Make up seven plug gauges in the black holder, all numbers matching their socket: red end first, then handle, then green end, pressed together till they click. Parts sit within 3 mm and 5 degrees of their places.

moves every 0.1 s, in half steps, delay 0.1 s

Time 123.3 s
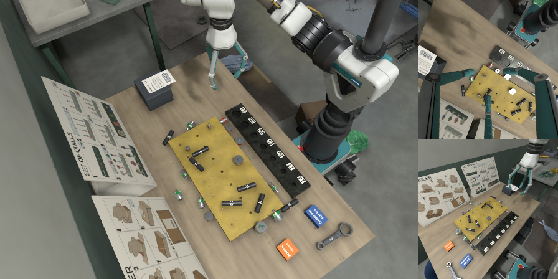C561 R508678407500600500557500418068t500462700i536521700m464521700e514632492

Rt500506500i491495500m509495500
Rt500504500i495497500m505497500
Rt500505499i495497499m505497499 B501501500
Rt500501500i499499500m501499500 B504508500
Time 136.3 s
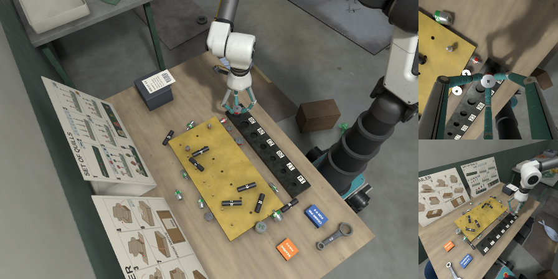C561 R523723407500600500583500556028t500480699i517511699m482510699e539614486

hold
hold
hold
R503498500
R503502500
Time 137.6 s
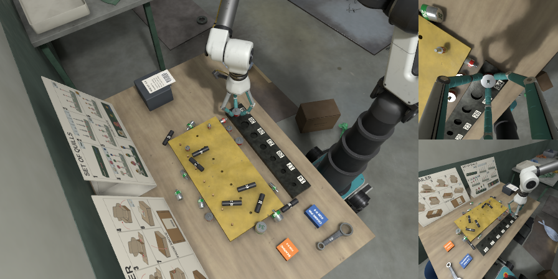C561 R522729408501600500582499557028t500480699i517511699m482510699e538615485

hold
hold
hold
R501500499t500508498i489494497m511493496
Rt500501500i499500500m500500501
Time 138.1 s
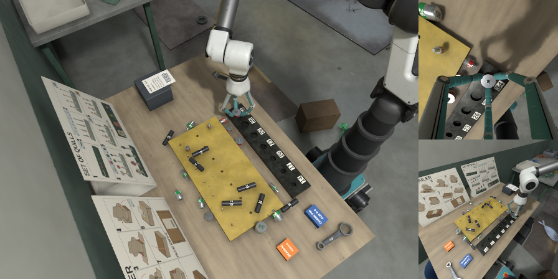C561 R522730408501600499582500557028t500480699i517510699m482511699e537615485

Rt500499500i501500500m499500500
Rt500498500i501500500m499501500
Ri501500499m498501499
Rt500498500i502501500
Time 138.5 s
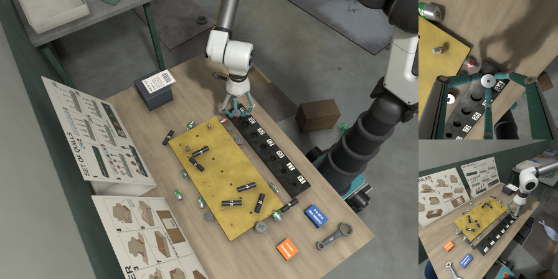C561 R522730408501600499582500557033t500477699i520512699m480512699e537615485

Rt500497500i503502500m498501500
Rm498501500
R504490499t500498500i502501500m498501500
R504472499
R500454497500502500500t500499500
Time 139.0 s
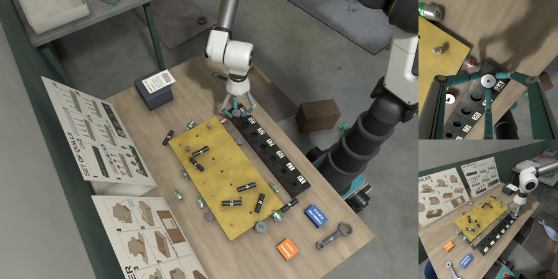C561 R522730408501600500582500557039t500474699i523513699m477514699e538615485

R496438496500506500500
R475440484501518501500t500504500i496498500m503497500
R445448466501536501500
R415462447501552501500t500504500i496498500m504498500
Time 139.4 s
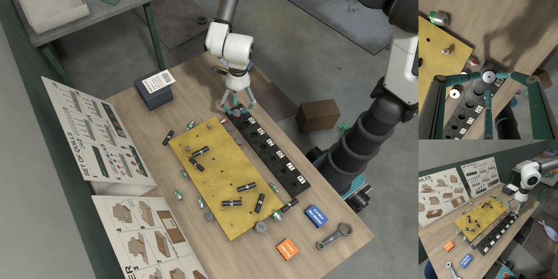C561 R520721407500600499585500552036t500476699i521512699m479512699e538613486

R397472436503562500500t500504500i496498500m504498500e444482432
R397482436501560501500t500504500i497498500m504498500e446484425
R407492444501552501500t500502500e453490429
R429506456500540503500t500507498i491494497m509495497e466496447
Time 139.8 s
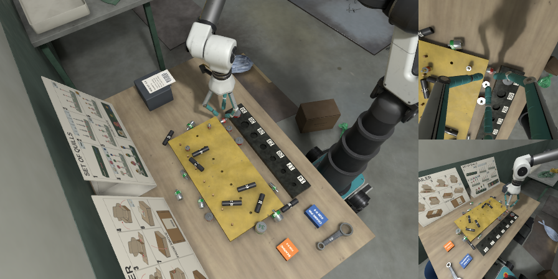C561 R504717398501600500597499523025t500481699i516510699m483510699e529611474

R456518472500524503500t500501500i498498500m502499500
R480522486t500506499i492496498m507496498
Rt500497502i505503502m496502502
R500506500499502501500t500497501
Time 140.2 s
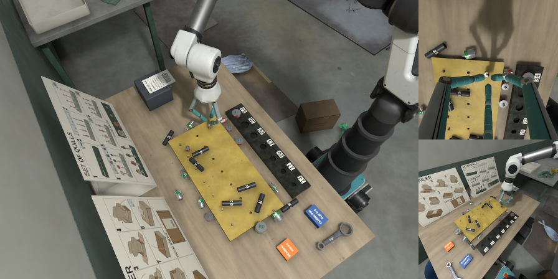C561 R497720393500600501600500509012t500486698i510506698m489506698e526611469

R503500500m495503502
R503498500500502500500
hold
hold
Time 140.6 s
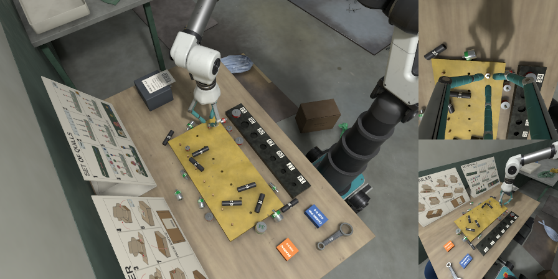C561 R496721393500600500600500508023t500482700i516509700m485509700e526611469

R504508499
R503520500
R503534500
R501540499
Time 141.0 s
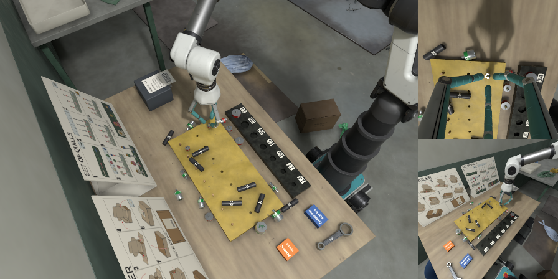C561 R496723393500600500600500508023t500482700i516509700m485509700e526612468

R501536499
R503524497
R504512499
hold
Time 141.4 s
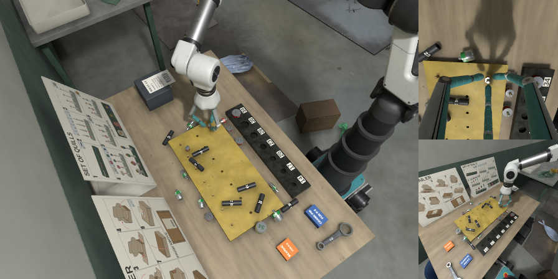C561 R496728393500600501600500508023t500482700i516509700m485509700e525614466

hold
Rt500503500i497499500m503498500
Rt500505500i496497500m505497500
Rt500505500i496497500
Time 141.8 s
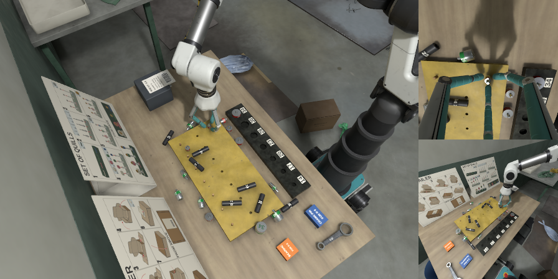C561 R496729393500600500600500508020t500483700i514509700m486508700e525614466

Rt500505500i496497500m505497500
Rt500505500i495498500m505497500
Rt500501500i495498500m501499500
Rt500504499i495497498m505497498
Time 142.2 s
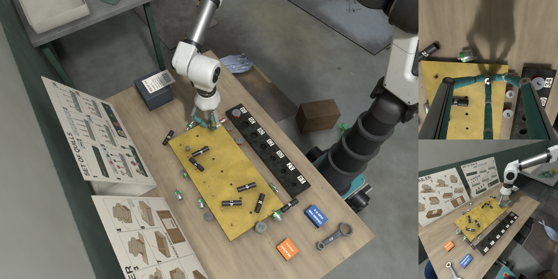C561 R496729393500600500600500508011t500488700i511506700m490506700e525614466

Rt500509496i489493495m512493494
Rt500511496i488493494m515492494
Rm514492494
Ri488493495
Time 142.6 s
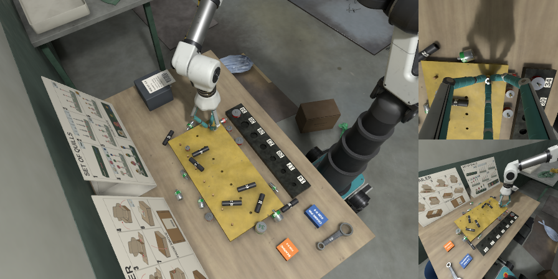C561 R496729393500600500600500508009t500489699i510505699m491506700e525614466

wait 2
R503488500
R504476499
R515458489
R531448475500502500500
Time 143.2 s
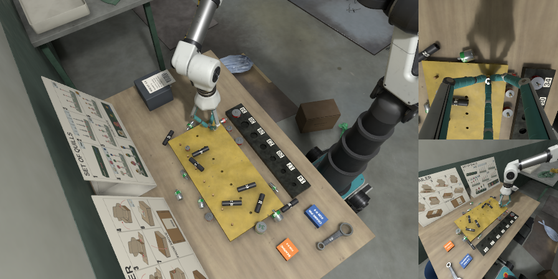C561 R496727393500600500600500508009t500489699i510505699m491505700e525613467

R562452450500508500500
R592466426500516500500e482486465
R614480409500522500500e473488443
R623490401500526500500e468494422
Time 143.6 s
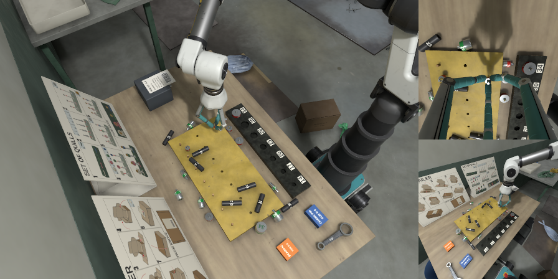C561 R506720385500600500600500503009t500489699i510505699m491505700e523611463

R626496398500530500500e465496410
R629498398500530500500
R629498398500532500500
R629498398499532499500
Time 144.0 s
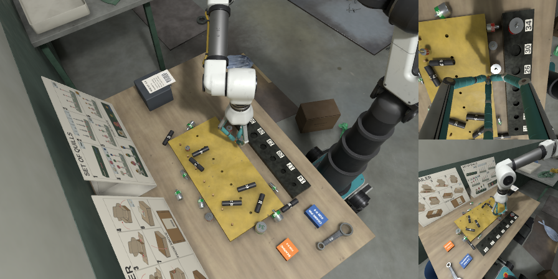C561 R525720369500600500599500487009t500489699i510505699m491505700e517611446

R629498398499532499500e479510374
R627498399499532499500e486510365
R627498399500530500500
R626498401500528500500
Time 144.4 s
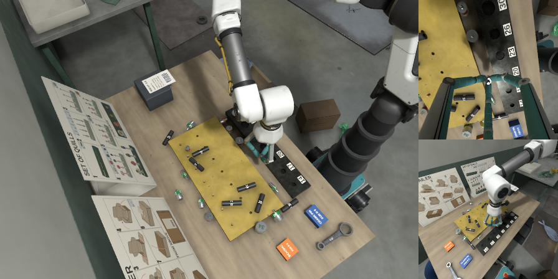C561 R545720353500600500595500470009t500489699i510505699m491505700e514612424

R617504409500522500500
R601510421499518499500
R573522443e516526416
R546528464i487494495
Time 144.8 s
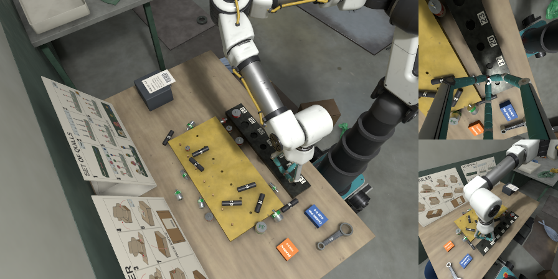C561 R563721338500600501591500459009t500489699i510505699m491505700e516616403

R525524483
hold
hold
hold
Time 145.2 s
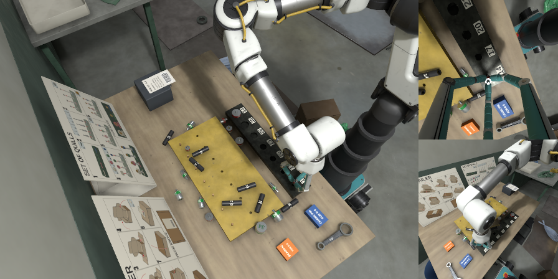C561 R567725335501600500590500457009t500489699i510506699m491505700e517618400

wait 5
R503500500
hold
R503500500501500501500
R501498499
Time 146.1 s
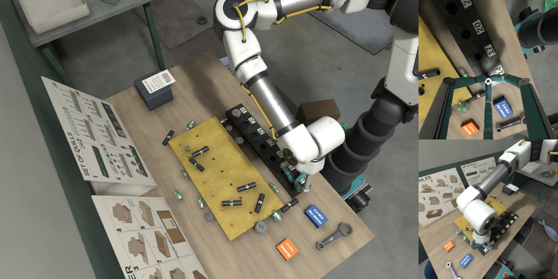C561 R567725335501600500591499457009t500489699i510506699m491505700e517618400

hold
hold
R503502500
R503508500499500499500
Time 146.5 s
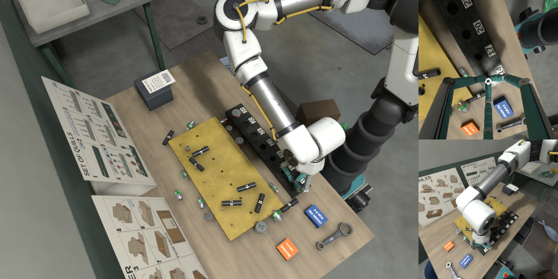C561 R567725335500600500591500457009t500489699i510506699m491505700e517618399

R503512500
R503514500
R503514500
R503514500
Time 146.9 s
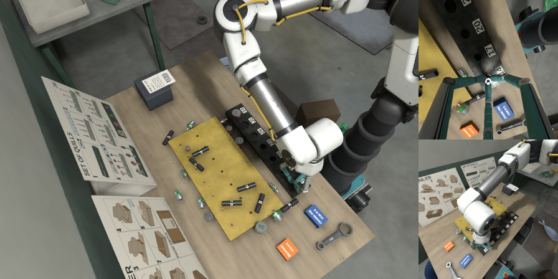C561 R567727335501600500590499457009t500489699i510506699m491505700e517620400

R503514500
R503510500
hold
hold
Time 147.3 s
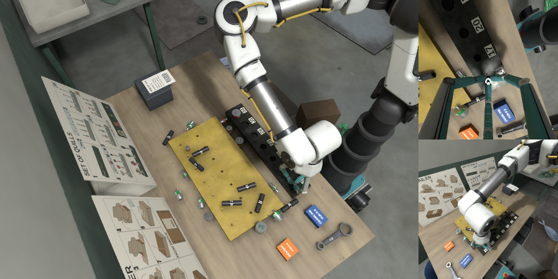C561 R567729335501600500591499457009t500489699i510506699m491505700e517621400

hold
Rt500508497i488493495m512492495
R503500500t500504499i494497498m506496498
R503502500t500499500i500501500m500501500
Ri501501500m499501500
Rt500499500i501501500m499501500
